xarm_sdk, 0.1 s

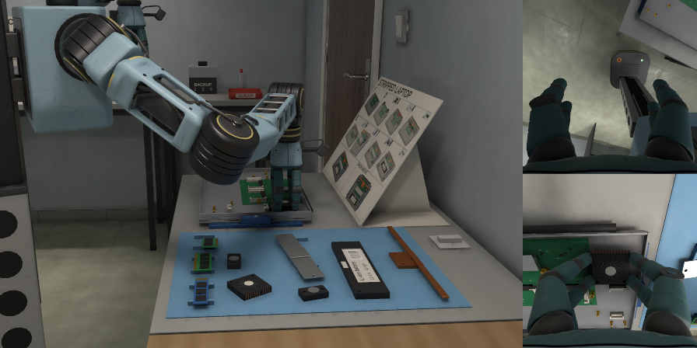R 445 -216 36, 0 0 -100, -38 -92 0, 46, tips 19 -30 131, 19 32 131, -19 32 131, -19 -30 131. L 239 223 307, 0 0 -100, 0 -100 0, 112, tips 19 66 131, 19 -66 131, -19 -66 131, -19 66 131. Base. Camera -106 -1209 427, 43 86 -28, 90 -44 0
right.set_servo_cartesian([445.4, -216.4, 36.2, 179.9, -0.1, -22.6])
right.set_gripper_position(352)
right.move_thumb(18.6, -30.3, 130.7)
right.move_index(18.6, 32.2, 131.2)
right.move_middle(-18.6, 32.4, 131.0)
right.move_ring(-18.6, -30.2, 130.8)
left.set_servo_cartesian([238.5, 222.5, 306.7, -179.9, 0.1, 0.0])
left.set_gripper_position(850)
left.move_thumb(18.5, 66.1, 131.0)
left.move_index(18.6, -66.1, 131.1)
left.move_middle(-18.6, -66.1, 131.1)
left.move_ring(-18.6, 66.1, 131.0)
base.move(0.0, 0.0, 0.0)

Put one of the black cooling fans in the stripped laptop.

right.set_servo_cartesian([446.4, -216.3, 33.6, 180.0, -0.1, -22.7])
right.set_gripper_position(241)
right.move_thumb(18.6, -17.6, 127.9)
right.move_index(18.6, 10.8, 126.2)
right.move_middle(-18.6, 12.0, 126.0)
right.move_ring(-18.6, -10.8, 126.0)
left.set_servo_cartesian([238.8, 222.8, 306.6, -179.9, 0.1, 0.0])
base.move(0.1, 0.0, 0.0)
